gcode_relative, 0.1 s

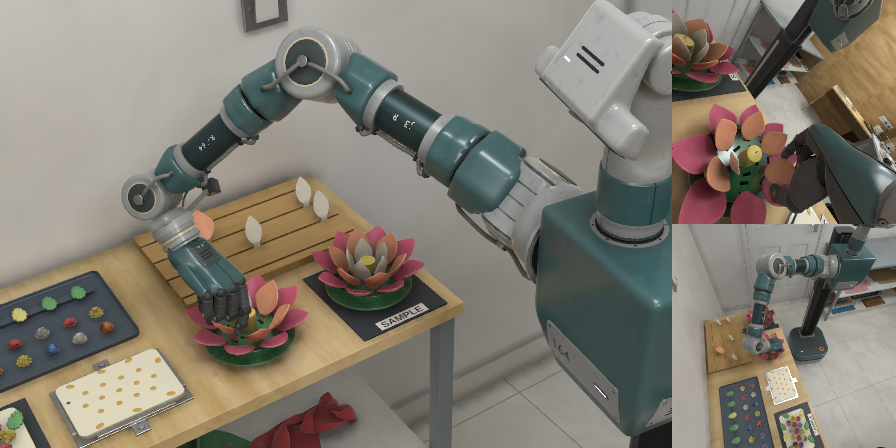R 393 -460 66, 6 10 -99, -51 86 6, 24, tips 14 20 124, 15 73 125, 6 45 65, -10 42 57, -22 41 52. Base. Camera 659 681 1035, -30 -76 -57, -91 40 -5

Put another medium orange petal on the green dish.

G91 G1 X0.0 Y0.0 Z0.0 A0.0 B0.0 C0.0 S8.6
